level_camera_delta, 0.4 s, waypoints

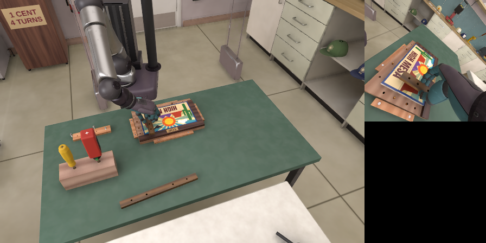R -145 756 728, 3 100 0, 95 -3 30, 19, tips 15 30 124, 24 64 125, 6 64 125, -10 43 55, -22 42 51. Base. Camera 1675, 0 73 69, 100 0 0

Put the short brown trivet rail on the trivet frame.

R446513516501497501485t501515496i499492497m500491497r500500500l501500501 B500500500
